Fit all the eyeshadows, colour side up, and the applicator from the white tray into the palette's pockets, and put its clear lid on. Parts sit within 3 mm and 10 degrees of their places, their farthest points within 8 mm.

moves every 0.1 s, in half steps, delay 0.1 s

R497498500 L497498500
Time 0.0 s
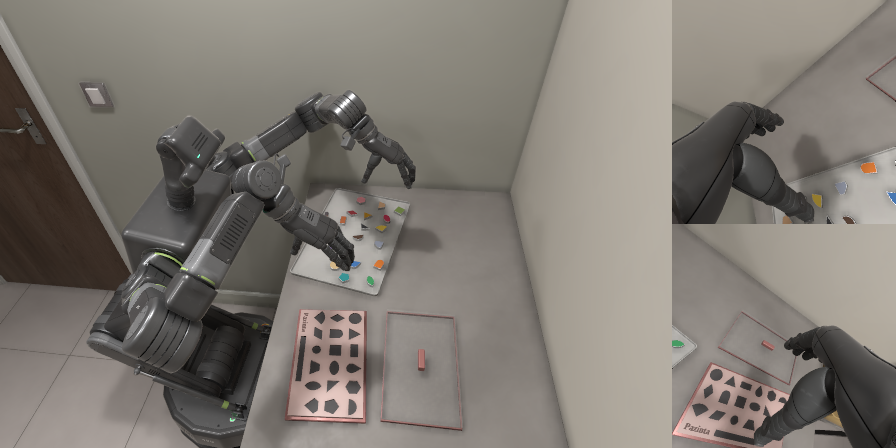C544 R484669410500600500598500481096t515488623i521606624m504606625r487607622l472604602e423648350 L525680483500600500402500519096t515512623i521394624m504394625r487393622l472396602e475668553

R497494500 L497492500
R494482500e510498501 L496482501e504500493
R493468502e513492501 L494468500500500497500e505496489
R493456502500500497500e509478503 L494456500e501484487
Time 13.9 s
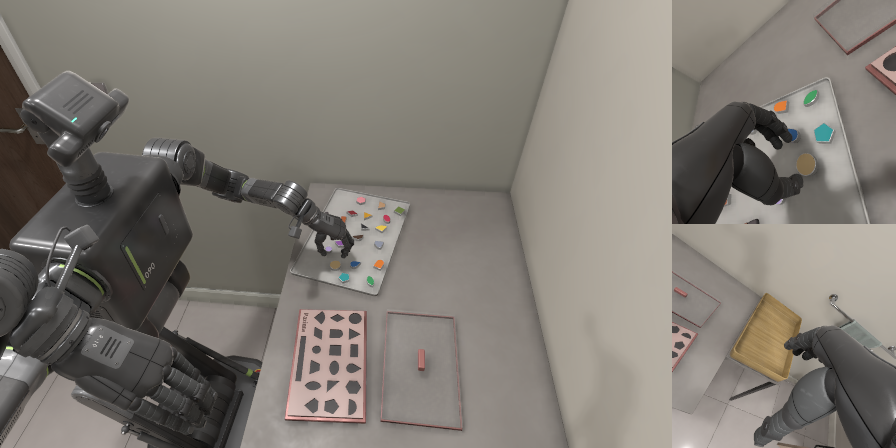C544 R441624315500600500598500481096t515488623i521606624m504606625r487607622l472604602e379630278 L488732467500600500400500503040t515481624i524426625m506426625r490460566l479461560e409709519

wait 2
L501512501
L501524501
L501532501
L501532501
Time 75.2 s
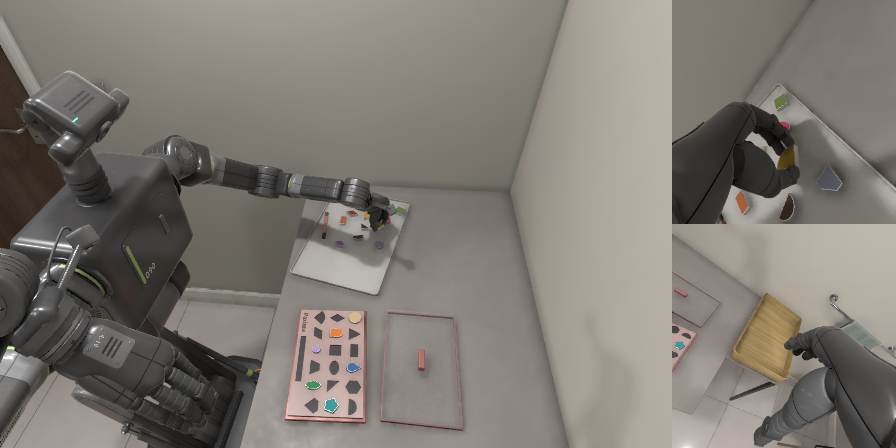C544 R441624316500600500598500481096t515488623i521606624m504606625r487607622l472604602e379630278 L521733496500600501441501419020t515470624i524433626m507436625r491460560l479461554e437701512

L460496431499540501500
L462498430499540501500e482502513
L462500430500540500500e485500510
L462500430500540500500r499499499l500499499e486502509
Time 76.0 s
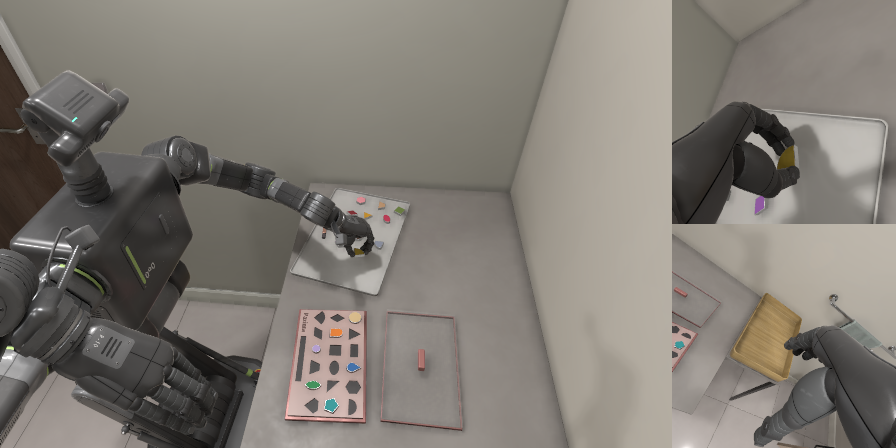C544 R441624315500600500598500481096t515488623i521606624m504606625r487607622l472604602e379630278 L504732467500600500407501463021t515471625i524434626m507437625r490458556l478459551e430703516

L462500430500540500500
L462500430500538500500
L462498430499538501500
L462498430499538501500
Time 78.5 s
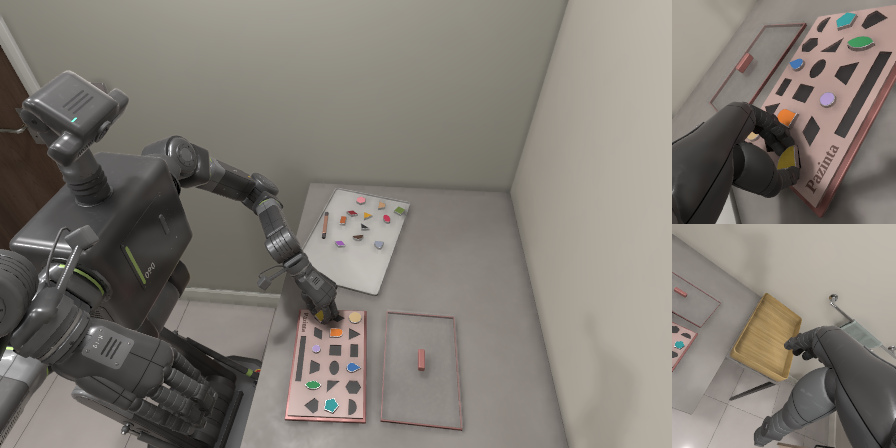C544 R441624315500600500598500481096t515488623i521606624m504606625r487607622l472604602e379630278 L479741421500600500417500556021t514471625i524434626m506436625r490458556l478459551e432708508

Lt500502500i500498500m500498500
Lt500503500i500498500m500497500
Lt500504500i500497500m500497500
Lt500504500i500498500
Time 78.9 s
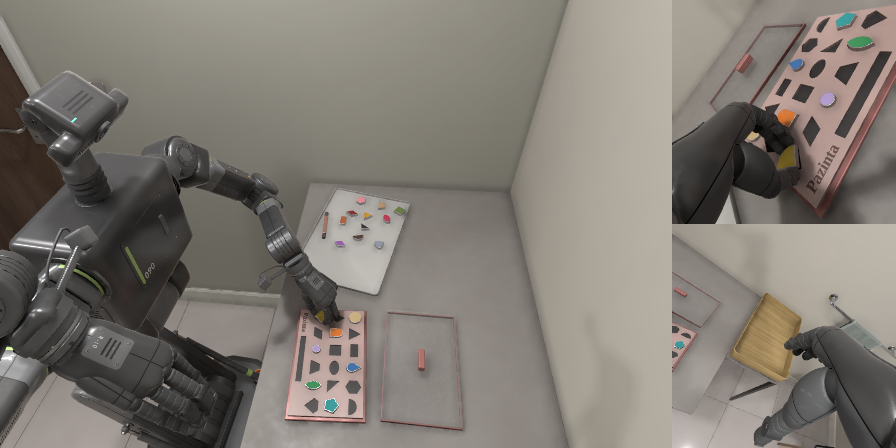C544 R441624315500600500598500481096t515488623i521606624m504606625r487607622l472604602e379630278 L479741421500600500417500556024t515472625i524431626m507434626r490459556l478459551e432708508

Lt500504500i499500500
Li500501500
Li500501500
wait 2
L500488503500492500500t500504500i500498500m500497500r500500503l500500502
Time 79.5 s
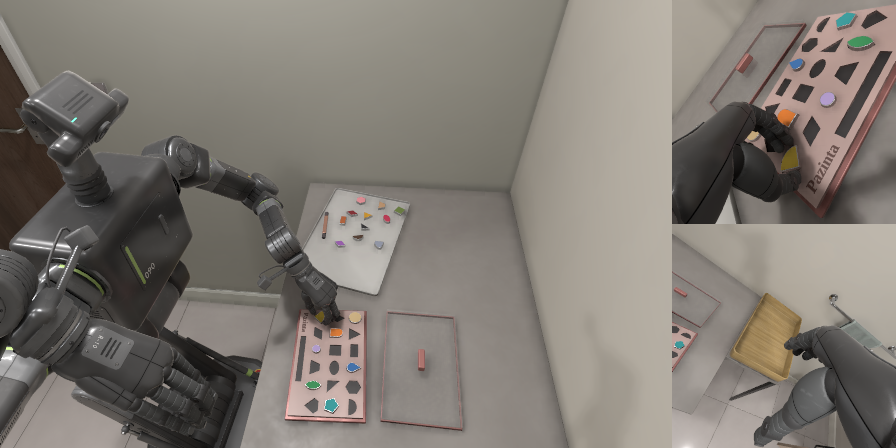C544 R441624315500600500598500481096t515488623i521606624m504606625r487607622l472604602e379630278 L479741421500600500417500556030t515477624i524430626m507432626r490459556l478459551e432708508

L501476504500482500500r500501503l500501503
L510466515500470500500t500502500r500501507l501502504
L520464531500464500500t501499500l500501504
L528472543500462500500l500500503
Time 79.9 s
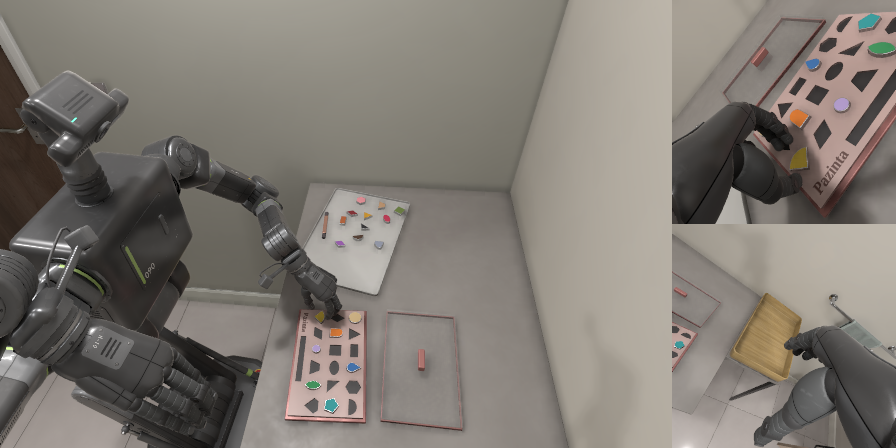C544 R441624315500600500598500481096t515488623i521606624m504606625r487607622l472604602e379630278 L480736423500600500410500543036t514480625i524428626m507429626r490460561l478460555e432709506

L532482550500460500500r500500502l500500503
L535492553500460500500t500499500r500500502
L535494553500460500500r500500502
L535496553500460500500l501500501
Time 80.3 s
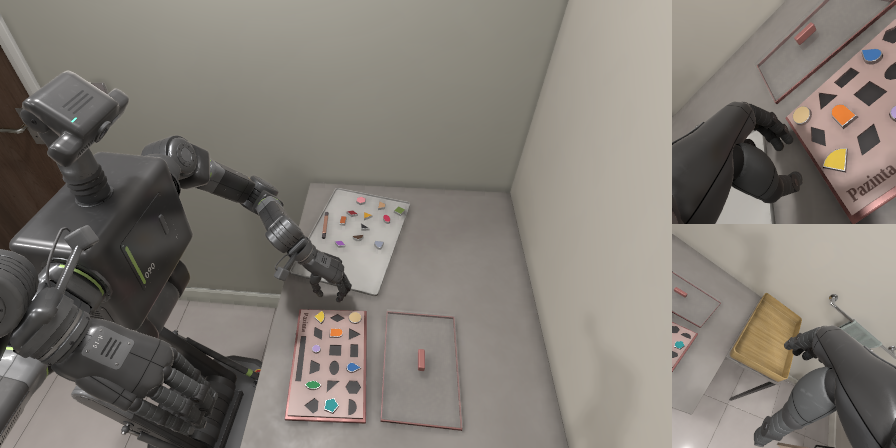C544 R441624315500600500598500481096t515488623i521606624m504606625r487607622l472604602e379630278 L485733431500600500402500520035t515478625i524428626m507429626r490460564l478461558e432709506

L535498553501460501500r500500501l501500501e506496503
L535500553503462500500
L535500553501462499500
L535500553500460500500
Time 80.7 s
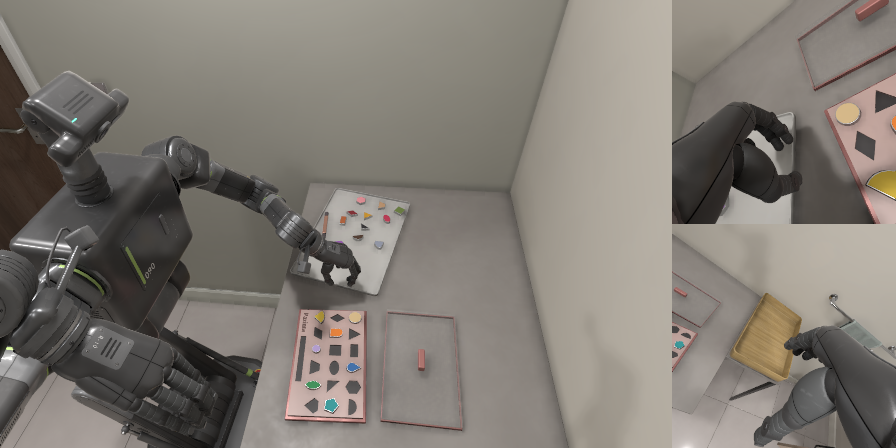C544 R441624315500600500598500481096t515488623i521606624m504606625r487607622l472604602e379630278 L493732443500600500401500488034t515478624i524428626m507429626r490460566l479461559e432709507

L535500553500460500500
L535498553500460500500
L534498552500462500500
L534498552500462500500
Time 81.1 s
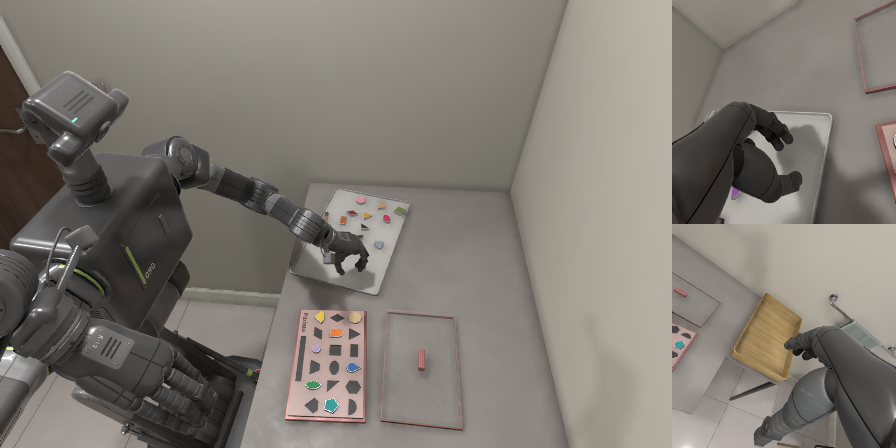C544 R441624315500600500598500481096t515488623i521606624m504606625r487607622l472604602e379630278 L500732454500600500408500461034t515478624i524428626m507429626r490460566l479461559e433709506

L534500552501460499500
L534500554503460500500
L535500553501460501500
L535498553500460500500e520492491
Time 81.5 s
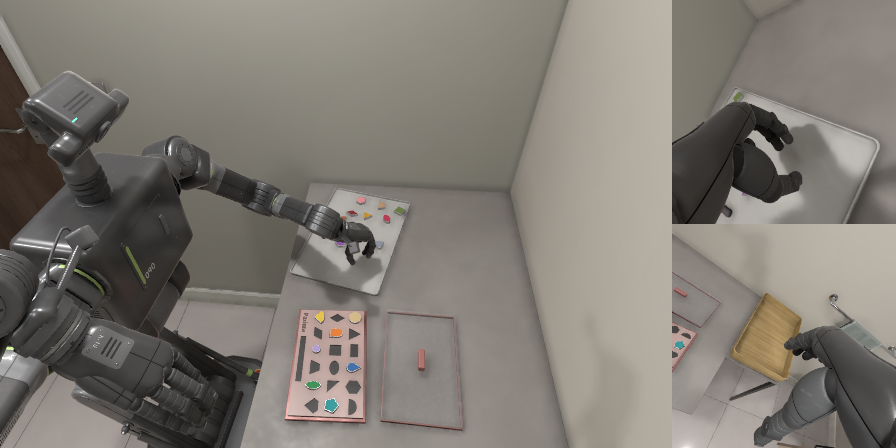C544 R441624315500600500598500481096t515488623i521606624m504606625r487607622l472604602e379630278 L506732463500600500420500440034t515478624i524428626m507429626r490460566l479461559e435709503

L534502552500460500500
L534502554501462499500
L534504554500462500500
L534506552500462500500
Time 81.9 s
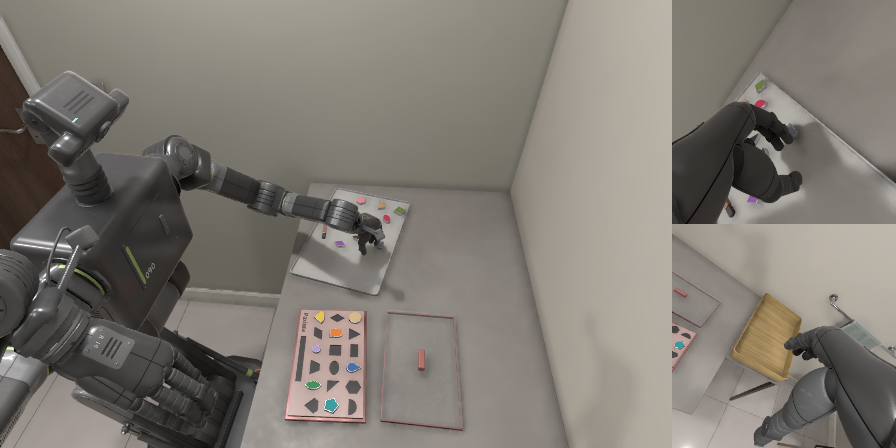C544 R441624315500600500598500481096t515488623i521606624m504606625r487607622l472604602e379630278 L514733476500600500443500418034t515478624i524428626m507429626r490460566l479461559e439708501

L532512550500460500500
L529522545501460499500
L523530536501462499500
L515530522501468499500
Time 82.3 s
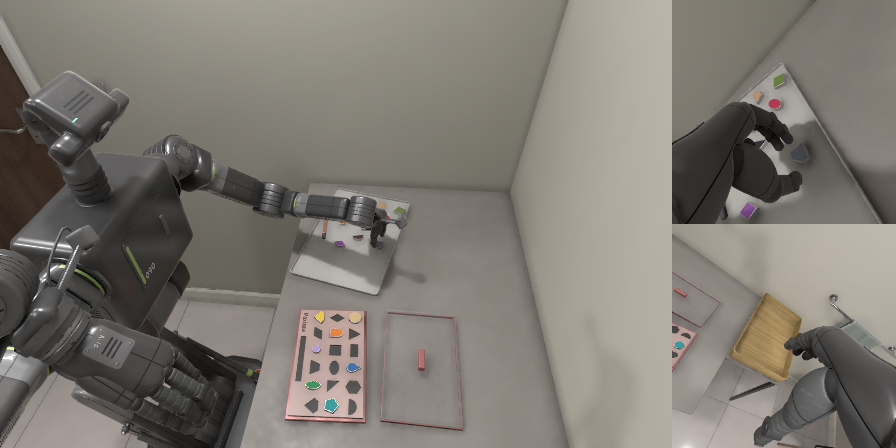C544 R441624315500600500598500481096t515488623i521606624m504606625r487607622l472604602e379630278 L521736485500600500468500405034t515478624i524428626m507429626r490460566l479461559e443706497

L504522510500476500500
L500510503500486500500
L499502501
hold
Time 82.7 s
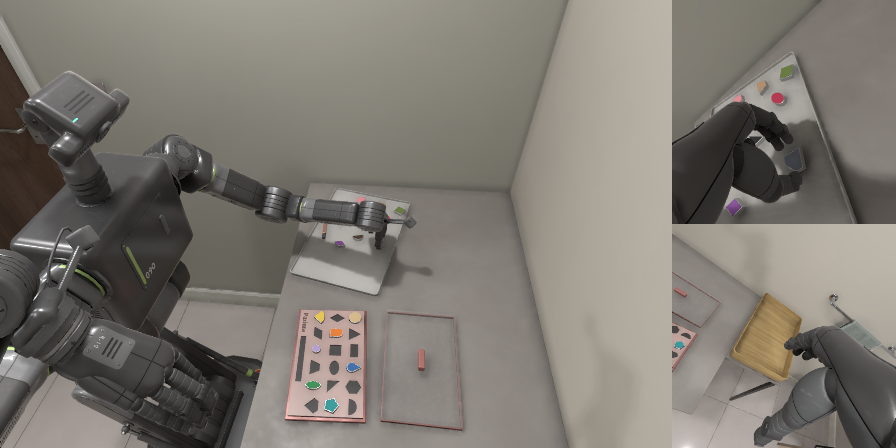C544 R441624315500600500598500481096t515488623i521606624m504606625r487607622l472604602e379630278 L522740487500600500483500401034t515478624i524428626m507429626r490460566l479461559e446706492

hold
hold
L500506500500502500500
L500514500
L497516500500502500500
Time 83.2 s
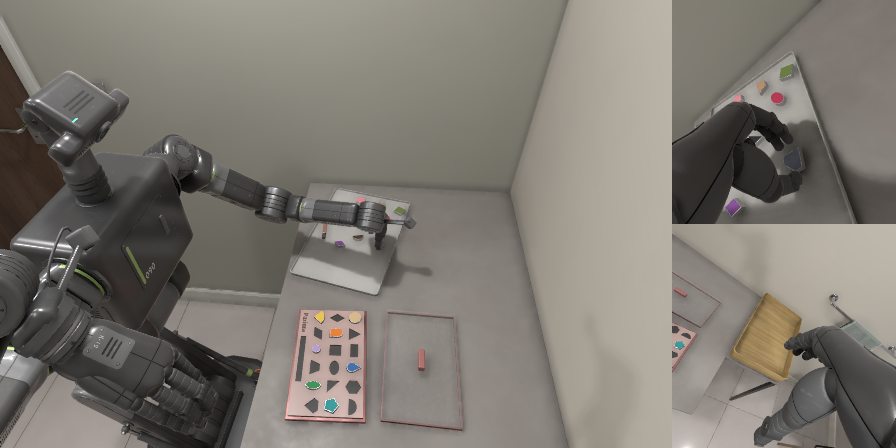C544 R441624315500600500598500481096t515488623i521606624m504606625r487607622l472604602e379630278 L522741487500600500482500402034t515478624i524428626m507429626r490460566l479461559e445706492

L499514501t500497500i500505500m500503500
Lt500495500i500507500m500506500
L500504503t500495500
Lt500495500i500507500m500506500
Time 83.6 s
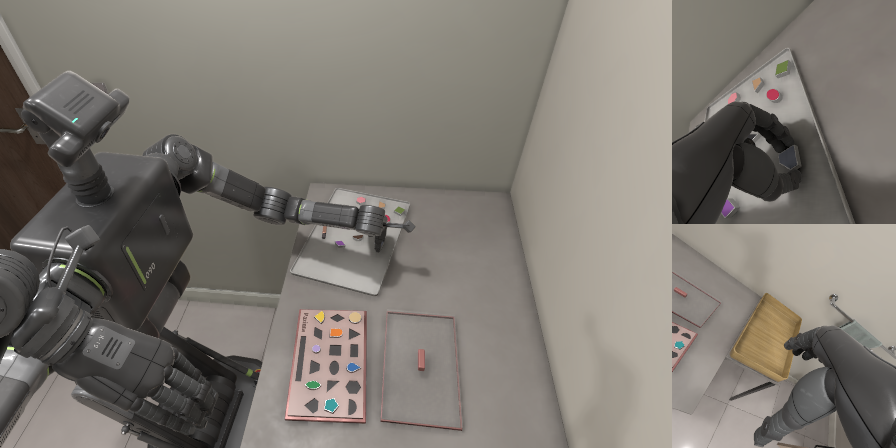C544 R441624315500600500598500481096t515488623i521606624m504606625r487607622l472604602e379630278 L522744487500600501481500402029t515476624i524432626m507431626r490460566l479461559e445707492

Lt499500500i500507500m500506500
Lt500497499i500503499m500502499
L500502500t500492498i499504498m499502498r500500498l500500499
Lt501488497m499502498r500500497l500500497
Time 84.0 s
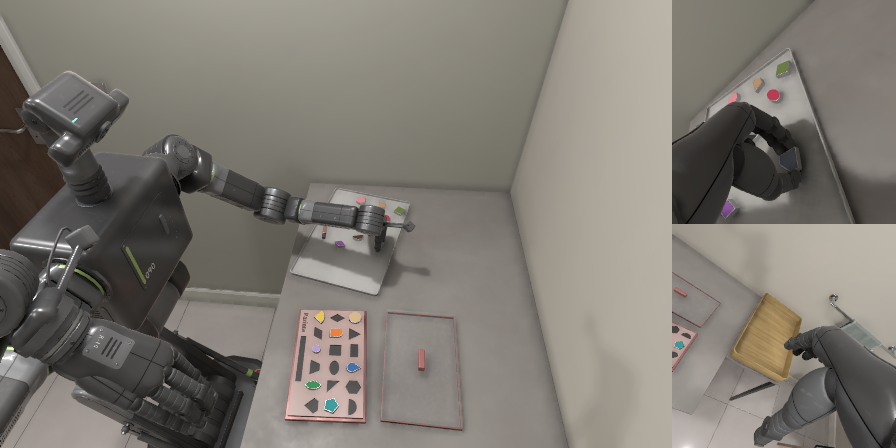C544 R441624315500600500598500481096t515488623i521606624m504606625r487607622l472604602e379630278 L522744487500600501482501402024t515475625i524437626m507436626r490460566l479461559e445707492

L500496500
L499488501i500504499m500504499r500500497
L500474500500504500500i499505499r500500497l501499498e504492513
L497460494500514500500l501499498
